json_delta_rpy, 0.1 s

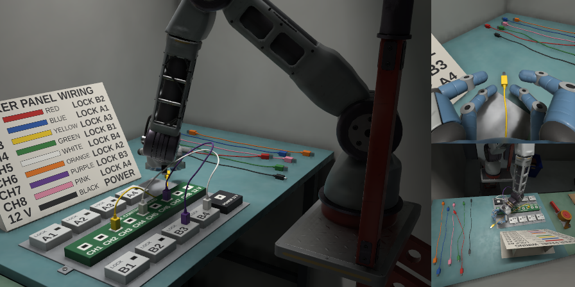R 850 -47 50, 51 -70 -50, -81 -58 0, 47, tips 18 -30 130, 18 32 130, -18 19 147, -18 -19 147. Base. Camera 50 986 533, 50 -81 -31, -85 -53 1

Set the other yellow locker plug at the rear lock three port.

{"arm": {"position": {"x": 5.3, "y": -8.5, "z": -8.5}, "rotation": {"roll": 0.0, "pitch": -0.2, "yaw": 0.4}}}
